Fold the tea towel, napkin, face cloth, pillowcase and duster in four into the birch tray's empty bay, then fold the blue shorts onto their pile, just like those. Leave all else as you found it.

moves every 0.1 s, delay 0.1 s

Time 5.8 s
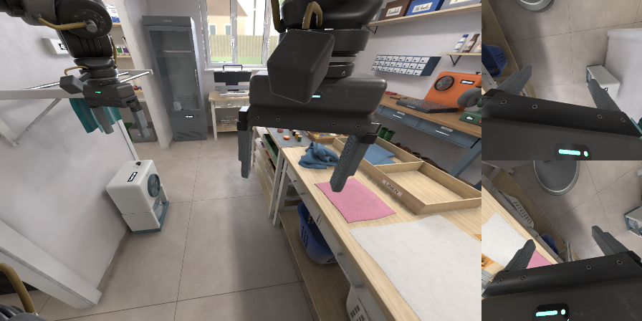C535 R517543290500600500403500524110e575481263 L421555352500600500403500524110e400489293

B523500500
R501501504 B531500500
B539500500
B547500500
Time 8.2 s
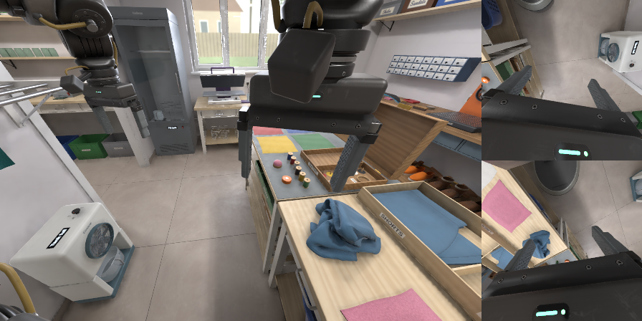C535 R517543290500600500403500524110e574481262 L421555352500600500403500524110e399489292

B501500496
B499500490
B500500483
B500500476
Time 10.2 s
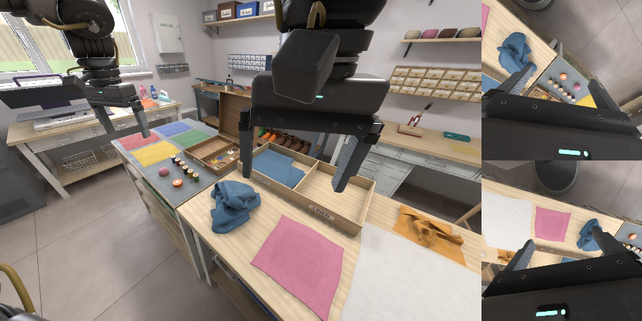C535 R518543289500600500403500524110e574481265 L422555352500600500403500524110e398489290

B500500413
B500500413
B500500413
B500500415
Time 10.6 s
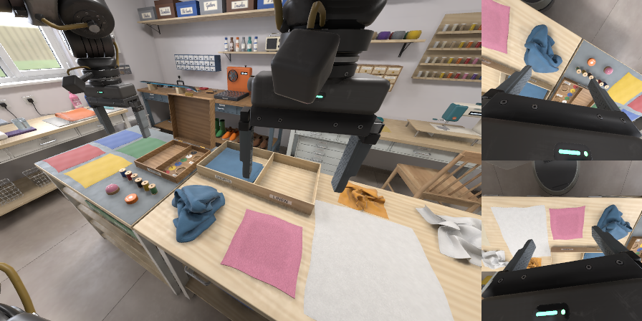C535 R518543289500600500403500524110e574481265 L422555352500600500403500524110e398489290

B500500419
B500500420
B500500424
B500500427
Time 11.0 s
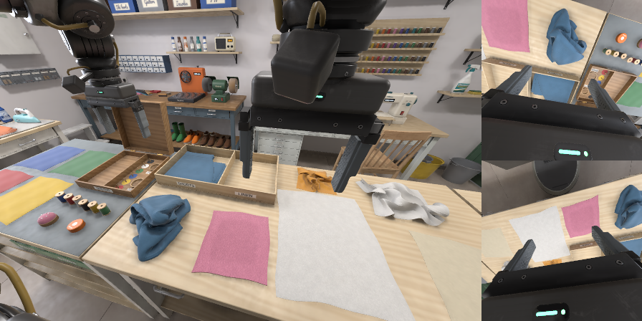C535 R518543289500600500403500524110e573481265 L422555352500600500403500524110e398489291

B500500432
B500500438
B500500443
B500500447
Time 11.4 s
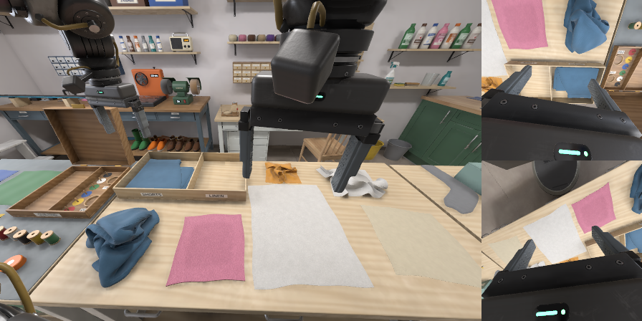C535 R518543289500600500403500524110e575481263 L422555352500600500403500524110e400489293

L499500499 B500500453
B500500459
R499500500 B500500465
L499499500 B500500472
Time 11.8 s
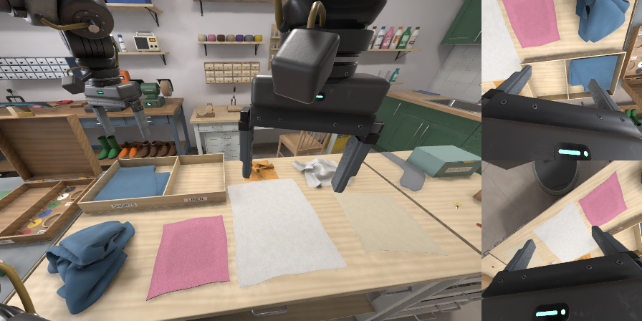C535 R518543290500600500403500524110e575481263 L422555352500600500403500524110e400489293

B500500479
B500500486
L499500499 B500500493
hold
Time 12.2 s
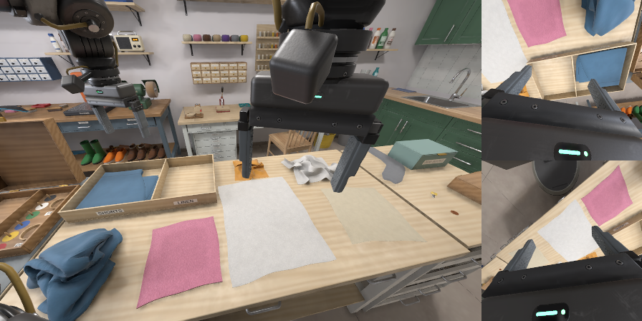C535 R517543290500600500403500524110e575481263 L422555352500600500403500524110e400489293

hold
hold
hold
R500500500
hold
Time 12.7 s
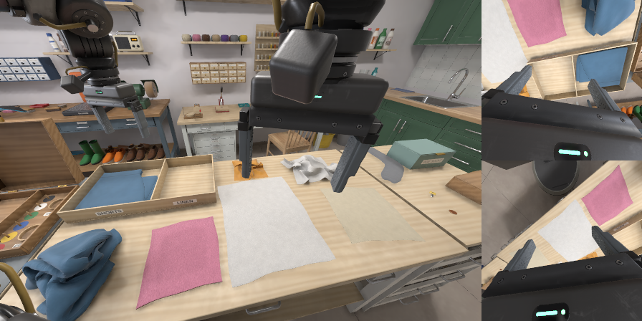C535 R517543290500600500403500524110e575481263 L421555352500600500403500524110e400489293

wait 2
R500500500
R500501502500502500500
R500502504500506501500
R500503508499510501500
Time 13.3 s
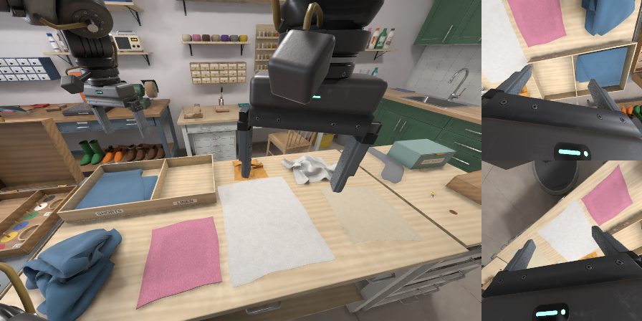C535 R517543290500600500403500525110e575481263 L421555352500600500403500524110e400489293

R500503511499514502500
R500505514498517502500e502505507
R501507517498521503500e503506509
R501509520498525503500e503508511
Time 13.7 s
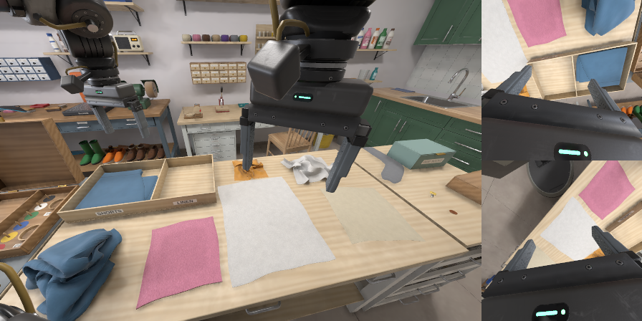C535 R517545295497600498411498545110e575484266 L421555352500600500403500524110e400489293

R502510523498529503500e503511514
R503512526497533502500e502512516
R504514529496536502500e503513517
R504517531496538502500e503514518
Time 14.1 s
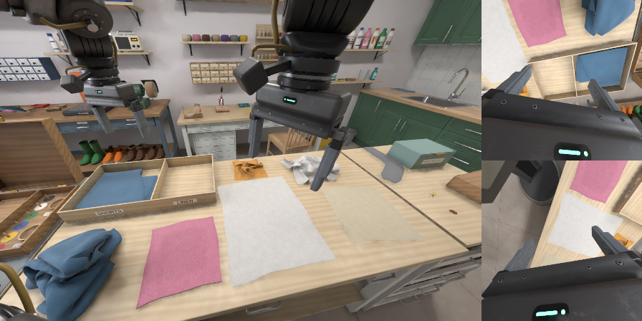C535 R518549304492600497437498578110e576488273 L421555352500600500403500524110e400489293

R506519533495541502500e504516518
R508522535495544502500e505518519
R511524537494547501500e505520520
R513526536494548501500e505521520
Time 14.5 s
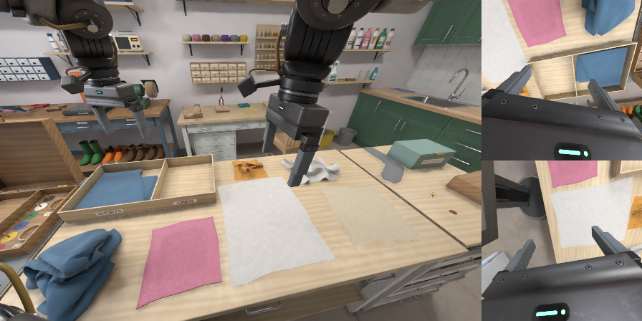C535 R521556316488599495482503598110e577493278 L421555352500600500403500524110e400489293

R514529536494549500500e505522519
R516531536493550499500e504523519
R518533536493551499500e503523519
R520535535493551498500e504524518
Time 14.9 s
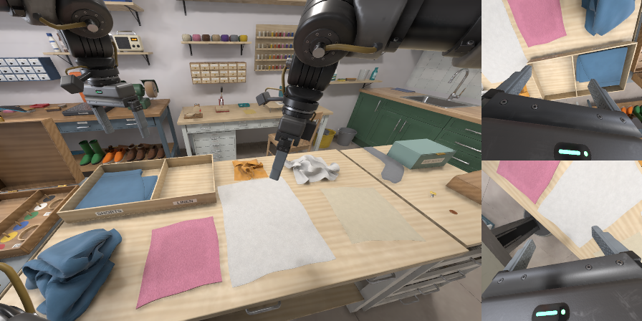C535 R526567331484599495548512587110e579502286 L421555352500600500403500524110e400489293

R522537533494551497500e504525517
R524539532494552497500e504526517
R525539529494551497500e504525515
R526539527494549496500e503526514
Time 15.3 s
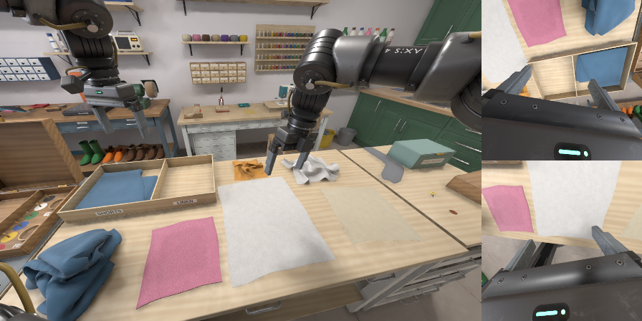C535 R536584346485599497596516525110e581515295 L421555352500600500403500524110e400489293

R527538524495548496500e503525513
R527538522496546495500e503525512
R527536520497544495500e503523510
R526535517497541496500e503522509
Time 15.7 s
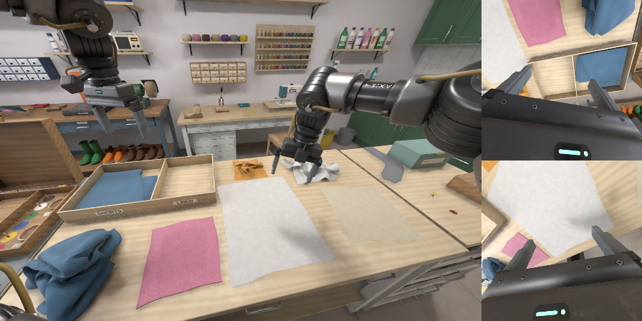C535 R546598354488599498594511467110e581522299 L421555352500600500403500524110e400489293

R526534514497539496500e502521508
R525531512498536496500e502519507
R522528510499532495500e501518506
R521524508500529496500e502517506
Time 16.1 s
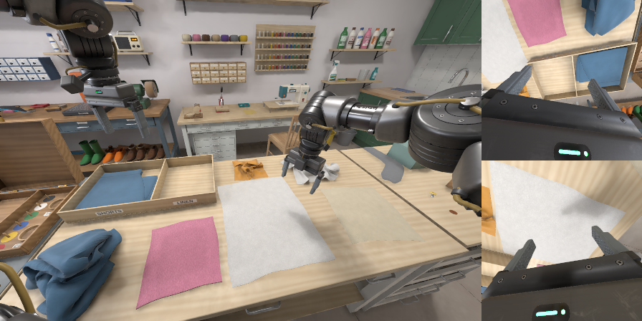C535 R556611360493600499563504423110e582531302 L421555352500600500403500524110e400489293

R518521506500525496500e502514504
R517519505500522497500e501513504
R513516504500517497500e500511503
R511512503500513498500e501509502
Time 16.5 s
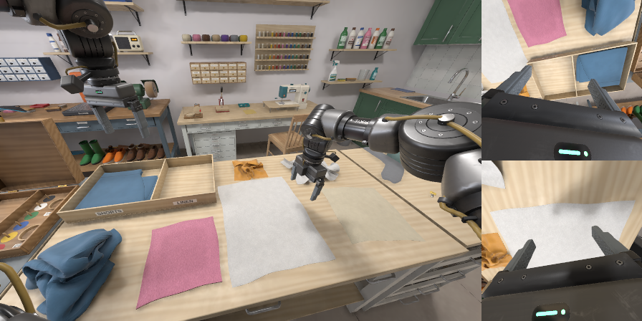C535 R564620363498600500532501405110e583537304 L421555352500600500403500524110e400489293

R507507502500510498500e500505501
R504504501500506499500
R501502500
hold
